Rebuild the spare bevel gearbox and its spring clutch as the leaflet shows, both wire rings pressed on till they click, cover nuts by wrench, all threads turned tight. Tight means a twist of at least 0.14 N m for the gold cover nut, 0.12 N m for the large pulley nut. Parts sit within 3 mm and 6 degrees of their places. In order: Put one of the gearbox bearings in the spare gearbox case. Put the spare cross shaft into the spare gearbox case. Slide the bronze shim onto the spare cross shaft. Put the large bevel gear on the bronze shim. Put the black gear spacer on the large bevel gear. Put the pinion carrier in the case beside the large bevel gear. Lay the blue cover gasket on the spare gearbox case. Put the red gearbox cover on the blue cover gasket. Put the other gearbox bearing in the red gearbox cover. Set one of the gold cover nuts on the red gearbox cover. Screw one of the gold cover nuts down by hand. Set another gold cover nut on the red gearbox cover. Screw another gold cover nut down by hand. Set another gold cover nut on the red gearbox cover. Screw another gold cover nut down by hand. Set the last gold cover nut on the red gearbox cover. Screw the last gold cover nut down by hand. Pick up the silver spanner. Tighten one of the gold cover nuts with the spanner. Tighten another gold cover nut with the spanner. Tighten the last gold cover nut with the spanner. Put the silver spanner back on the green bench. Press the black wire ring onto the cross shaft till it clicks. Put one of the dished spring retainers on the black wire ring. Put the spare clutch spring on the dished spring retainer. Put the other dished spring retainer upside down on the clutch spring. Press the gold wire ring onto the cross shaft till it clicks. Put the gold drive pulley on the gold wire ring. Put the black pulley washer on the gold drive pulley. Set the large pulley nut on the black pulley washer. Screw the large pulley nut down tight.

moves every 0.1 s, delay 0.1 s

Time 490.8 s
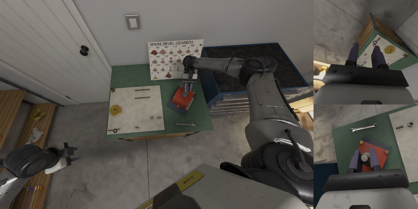C568 R554658340498565424400499502021e605589323 L406636242500600500456500590036e376591166 E472568

hold
R500500500500500500492
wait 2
R500487500
R500474500
R500468501e509482500
R500472500
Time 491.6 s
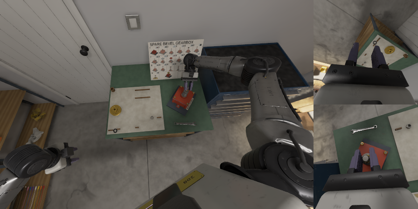C568 R554651340498566425400499502021e608584323 L406636242500600500456500590036e376591166 E472568

R500483500
hold
hold
hold
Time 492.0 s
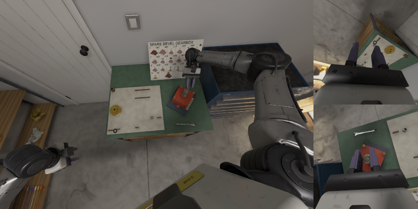C568 R554645340498565424400499502021e609582323 L406636242500600500456500590036e376591166 E472568

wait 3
R500502500500500499500
R500505500500500498500
R500507500
R500507500
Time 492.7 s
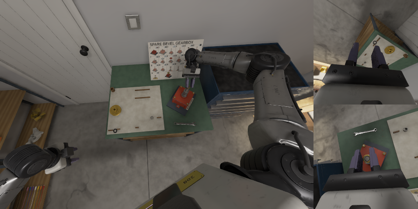C568 R554646340499565424400500502021e608583323 L406636242500600500456500590036e376591166 E472568

hold
hold
hold
R500513500
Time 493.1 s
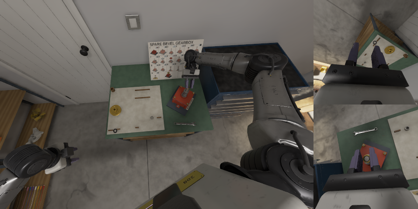C568 R554648340499565424400501502021e608583323 L406636242500600500456500590036e376591166 E472568

R500524500
R500525499
R500518500
R500513500
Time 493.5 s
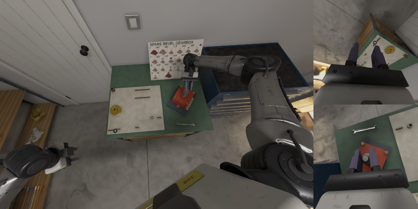C568 R554656340499565424400501502021e605588323 L406636242500600500456500590036e376591166 E472568

R500510500
R500510500
R501513499
R501513497
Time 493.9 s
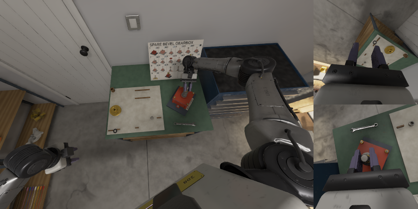C568 R554658341499564424400500502021e603589323 L406636242500600500456500590036e376591166 E472568

hold
hold
hold
R501510496
R501507496
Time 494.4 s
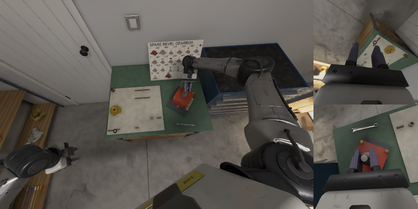C568 R554658341499564423400500502021e603589323 L406636242500600500456500590036e376591166 E472568

R501504497
R500501497
R500498497
R500496498
